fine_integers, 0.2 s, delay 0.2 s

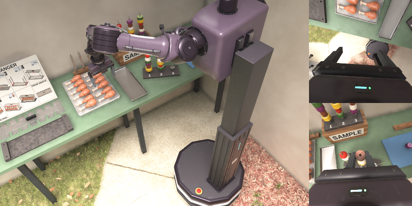R 533 -13 225, 67 -22 -71, -31 -95 0, 28. L 452 430 293, 0 0 -100, 0 -100 0, 110. Base. Camera -533 803 1245, 54 -37 -76, -63 -77 -7
53264,-1277,22485,27626,-4386,11340,2809,45206,43001,29296,31399,-2,-32,11000,0,0,0

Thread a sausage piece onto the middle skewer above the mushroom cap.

53355,-1280,17174,27631,-4376,11374,2229,45194,43047,29274,31403,-2,-32,11000,0,-2,-4
